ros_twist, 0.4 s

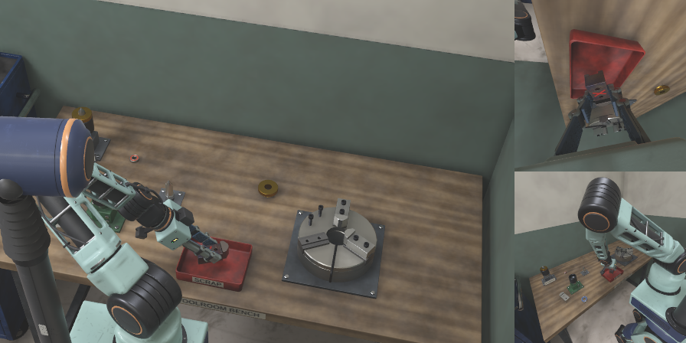R 397 -39 79, 26 -55 -79, 91 42 0, 34. Base. Camera -752 -324 1592, 68 11 -72, 18 -98 3

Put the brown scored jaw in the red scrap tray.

twist: {linear: {x: 0.011, y: -0.004, z: -0.041}, angular: {x: 0.00, y: 0.00, z: 0.00}}
gripper: {position: 0.000}
cmd_vel: {linear: {x: 0.000, y: 0.000}, angular: {z: 0.000}}
